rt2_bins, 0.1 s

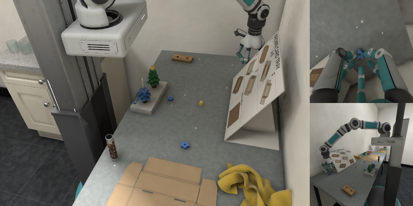R 609 398 863, -1 0 -100, 100 -9 -1, 33, tips 0 -25 146, 24 -8 147, 15 20 147, -14 20 147, -24 -7 147. Base. Camera 442 -795 1568, -21 74 -64, 98 21 -7

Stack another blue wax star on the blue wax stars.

0 129 128 128 128 128 128 200 128 128 128 128 128 128 128 128 128 128 128 128 128 128 128 128 128 128
